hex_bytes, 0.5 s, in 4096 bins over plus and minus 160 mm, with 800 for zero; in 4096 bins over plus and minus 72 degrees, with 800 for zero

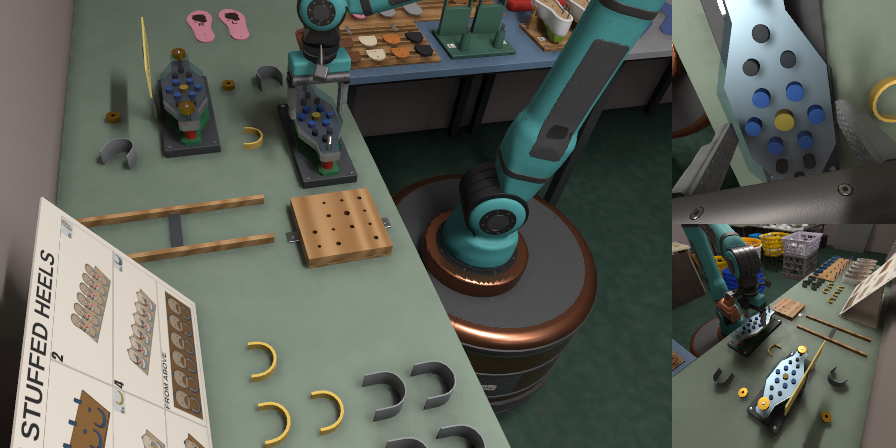R 7 661 946, 0 100 0, -96 0 -26, 87. Camera 1512, 5 72 69, 100 -7 0

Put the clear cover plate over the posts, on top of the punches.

7FD80180480380980211A
